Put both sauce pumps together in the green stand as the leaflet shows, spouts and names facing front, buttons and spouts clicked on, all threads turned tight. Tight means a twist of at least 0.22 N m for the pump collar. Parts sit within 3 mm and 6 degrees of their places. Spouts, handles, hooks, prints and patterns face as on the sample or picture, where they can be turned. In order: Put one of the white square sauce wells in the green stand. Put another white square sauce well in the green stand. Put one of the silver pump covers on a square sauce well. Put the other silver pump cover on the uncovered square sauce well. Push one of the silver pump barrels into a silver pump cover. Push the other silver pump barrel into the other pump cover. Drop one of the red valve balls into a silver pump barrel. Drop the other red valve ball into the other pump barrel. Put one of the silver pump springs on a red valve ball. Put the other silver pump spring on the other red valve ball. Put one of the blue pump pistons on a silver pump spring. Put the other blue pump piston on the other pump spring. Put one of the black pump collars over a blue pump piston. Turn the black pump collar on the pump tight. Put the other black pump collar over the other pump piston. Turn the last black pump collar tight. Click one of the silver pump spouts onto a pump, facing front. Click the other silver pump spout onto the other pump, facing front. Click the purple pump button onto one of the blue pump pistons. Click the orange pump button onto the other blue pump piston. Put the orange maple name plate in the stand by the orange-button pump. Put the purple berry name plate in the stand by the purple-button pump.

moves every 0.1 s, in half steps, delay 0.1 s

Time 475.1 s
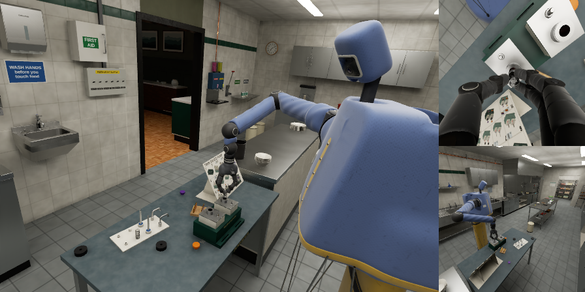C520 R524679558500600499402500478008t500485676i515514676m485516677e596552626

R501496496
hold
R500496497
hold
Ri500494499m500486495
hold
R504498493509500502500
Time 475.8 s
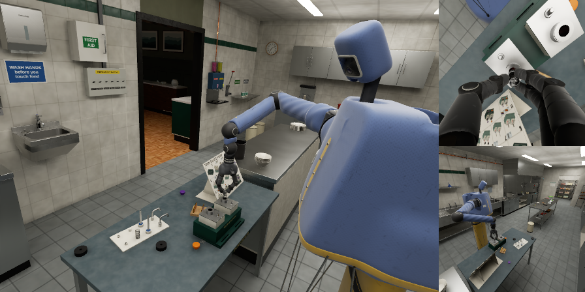C520 R524679558500600499402500478008t500485676i515514677m485516678e596552626

R506500484520500505500
R506504478529500507500
R505506480532500507500
R503506484526498504500
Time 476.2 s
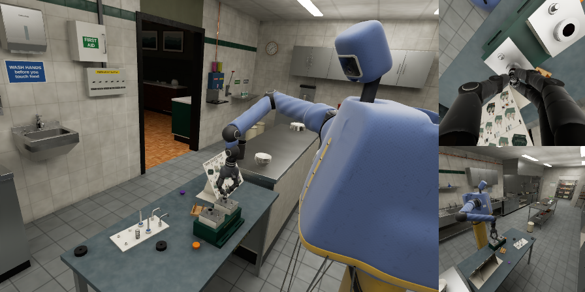C520 R524680556497599514402500478008t500485676i515514677m485516678e587551623

R504504490e464500486
R504502496504500501500e490496496
R506500497e500500500
R503500494
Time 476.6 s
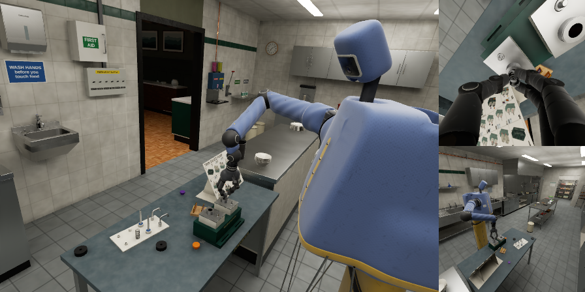C520 R525681554495597522403500477008t500485676i515514677m485516678e577551619

R502502491
R500500492
R501502493
R500502497496500499500
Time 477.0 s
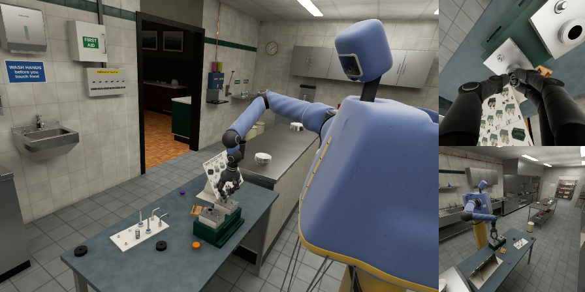C520 R525681554495597522403500477008t500485676i515514678m485516678e575551619

R500502503487500496500i500493497
R500502508480500495500
R501504511477500496500
R499506513477500496500
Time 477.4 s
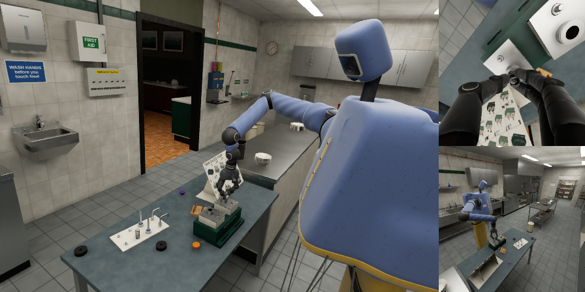C520 R525681555497599513403500477008t500485676i515514677m485516677e582552622

R498506511476500494500
R499506507480500495500
R500506503
hold
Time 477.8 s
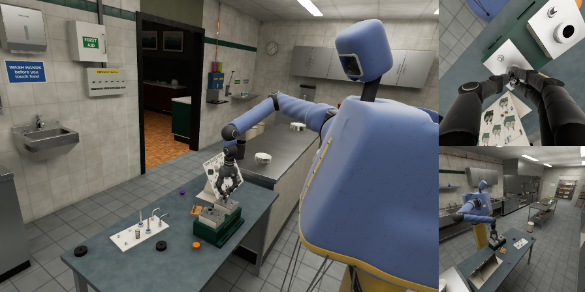C520 R524682557501600499403500478008t500485676i515513677m485516677e594553625

hold
hold
R503494497
R501486499
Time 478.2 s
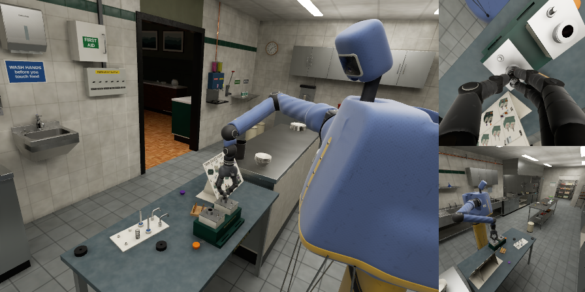C520 R524682557501600499403500478008t500485676i515513677m485516677e595553626

R500482497
R500482497
R501486496
hold
